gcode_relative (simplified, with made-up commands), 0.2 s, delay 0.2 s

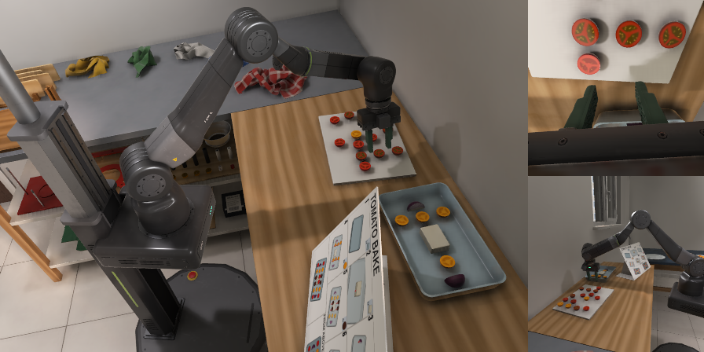R 674 229 100, 7 -22 -97, 95 31 0, 44. Base. Camera 540 -705 938, -17 69 -71, 99 11 -13

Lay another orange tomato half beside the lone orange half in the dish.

G91 G1 X-16.6 Y41.5 Z-4.8 A-0.6 B-0.2 C0.0 S44.5
